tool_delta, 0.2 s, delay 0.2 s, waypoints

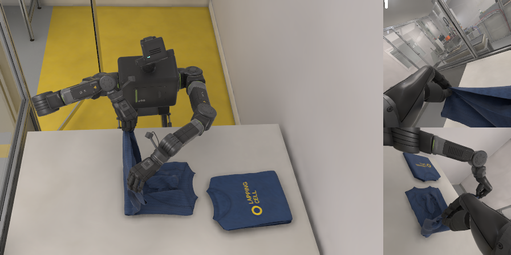R -159 1392 1179, 7 99 -8, 67 -11 -74, 0, tips 13 39 125, 22 52 126, 3 50 127, -12 47 121, -28 49 109. L -126 1390 873, -32 90 -29, 67 43 61, 0, tips 15 -43 124, 19 -55 126, 6 -49 126, -13 -47 122, -27 -49 110. Base. Camera 2465, 6 76 65, 100 -8 0

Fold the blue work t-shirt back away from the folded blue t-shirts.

R492495495500500500500t504520493i498490496m502492496r500500500l500501500 L505493499500500500500t505467482i499521490m499511494r500500500l500500500 B500500500
